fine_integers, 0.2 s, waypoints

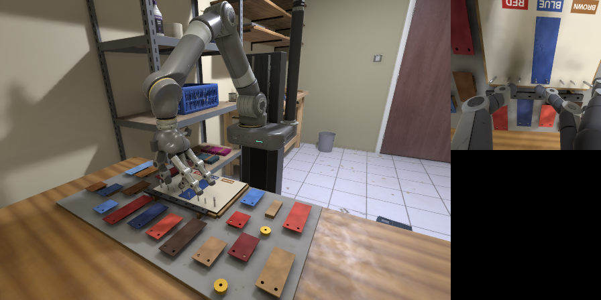R 591 -15 81, -1 0 -100, -1 100 0, 35, tips 0 -30 176, 30 124 157, 0 28 178, -30 124 157. Base. Camera 1014 457 408, -79 -51 -35, -53 85 -3
59098,-1497,8143,188,-31363,39,3505,0,-3036,17590,3034,12446,15695,0,2799,17827,-3034,12447,15694,0,0,0

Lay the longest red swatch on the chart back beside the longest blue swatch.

63788,-4198,8191,174,-31408,59,3527,0,-3014,17597,3034,12465,15714,0,2813,17821,-3034,12465,15714,14,0,1
